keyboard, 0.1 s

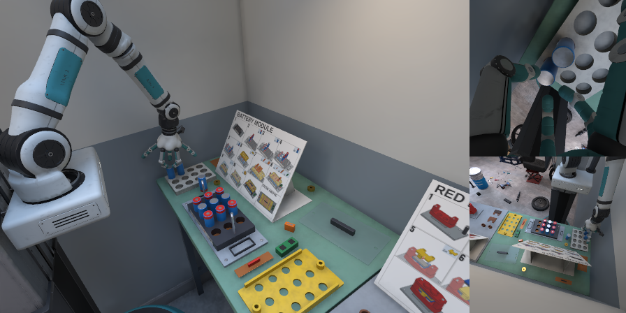R -338 557 980, -21 98 7, 21 12 -97, 37, tips 0 -30 144, 111 -36 131, 15 20 144, -15 20 144, -111 -36 131. Base. Camera 656, -5 49 87, 100 10 0

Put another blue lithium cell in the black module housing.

> a1 x4 thumb 0 7 -4 index -3 1 2 middle -4 -6 -3 ring 4 -6 -3 little 3 1 2
